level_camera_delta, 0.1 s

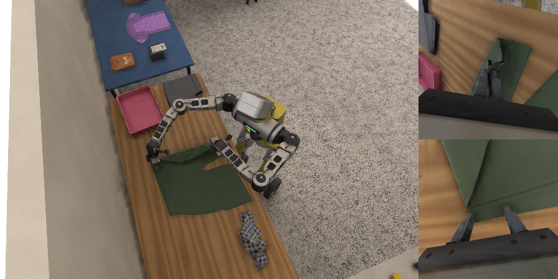R -439 1594 802, -15 99 -7, 41 0 -91, 61. L -54 1505 882, -23 82 52, 39 57 -72, 5. Base. Camera 2393, -5 85 52, 100 5 0

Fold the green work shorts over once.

R499503499 L500500500500500500499 B500500500
